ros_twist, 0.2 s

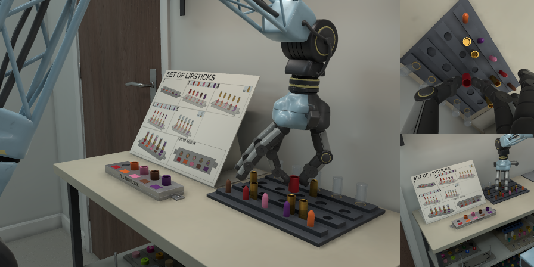R 678 -80 69, -4 4 -100, -69 72 5, 16, tips 0 -22 175, 30 113 166, 0 17 177, -30 113 167. Camera -8 -517 327, 67 71 -21, 73 -69 0

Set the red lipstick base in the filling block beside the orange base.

twist: {linear: {x: -0.079, y: 0.172, z: 0.107}, angular: {x: 0.00, y: 0.00, z: 0.00}}
gripper: {position: 0.001}
thumb: {thumb_x: 0.000, thumb_y: 0.000, thumb_z: 0.000}
index: {index_x: 0.000, index_y: -0.024, index_z: 0.013}
middle: {middle_x: 0.000, middle_y: 0.000, middle_z: 0.000}
ring: {ring_x: 0.000, ring_y: -0.025, ring_z: 0.013}
